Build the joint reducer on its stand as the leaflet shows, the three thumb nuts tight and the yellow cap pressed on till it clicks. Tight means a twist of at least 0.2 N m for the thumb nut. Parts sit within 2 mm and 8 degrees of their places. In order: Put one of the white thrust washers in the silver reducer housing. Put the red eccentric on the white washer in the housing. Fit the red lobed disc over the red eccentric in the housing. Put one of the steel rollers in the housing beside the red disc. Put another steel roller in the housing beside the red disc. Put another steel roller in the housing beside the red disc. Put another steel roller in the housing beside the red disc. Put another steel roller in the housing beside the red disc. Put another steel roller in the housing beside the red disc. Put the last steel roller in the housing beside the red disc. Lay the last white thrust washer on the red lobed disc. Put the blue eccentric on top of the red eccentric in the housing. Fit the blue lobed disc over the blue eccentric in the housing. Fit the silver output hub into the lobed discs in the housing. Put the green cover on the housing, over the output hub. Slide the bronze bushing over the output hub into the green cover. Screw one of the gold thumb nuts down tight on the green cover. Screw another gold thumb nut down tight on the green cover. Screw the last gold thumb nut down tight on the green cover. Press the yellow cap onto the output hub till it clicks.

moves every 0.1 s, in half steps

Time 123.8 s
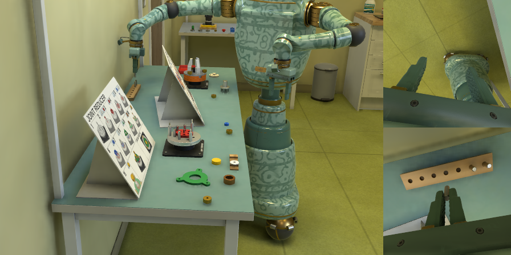C522 R435648803494600500507500600009e478580862 L596649695500600500428500569066e667583703

R525392419
R525394421
R524396423
R523406431
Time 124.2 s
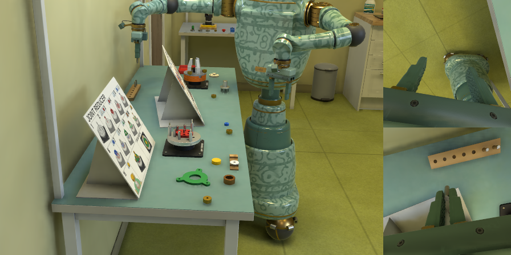C522 R440626786495600501507500600009e477573850 L596649695500600500428500569066e667583703

R520420443
R513440458
R508458471
R505476485
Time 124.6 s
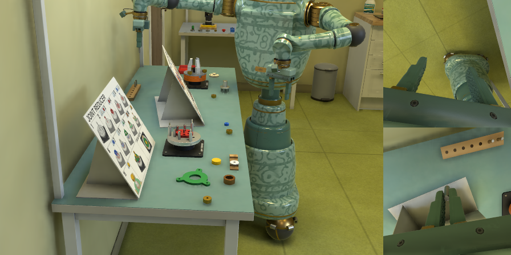C522 R444612777495600501507500600009e478566841 L596649695500600500428500569066e667583703

R503490495
hold
hold
hold
B501501500
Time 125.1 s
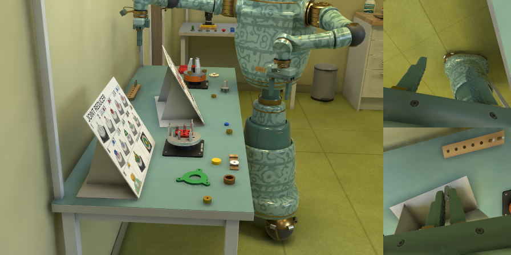C522 R444611776495600501507500600009e478566840 L596649695500600500428500569066e667583703

B504502500
B506503500
B507504500
B509506500
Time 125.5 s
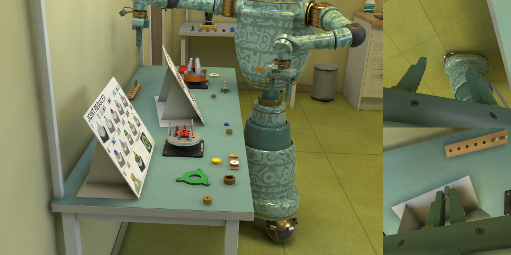C522 R444611773495600501507500600009e478566838 L596649692500600500428500569066e667583701

B511507500
B513507500
B515508500
B517510500
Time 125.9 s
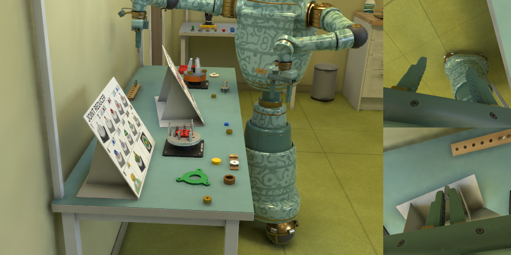C522 R443611766495600501507500600009e477566831 L595649686500600500428500569066e666583694

B518510500
B519511500
B520512500
B521513500
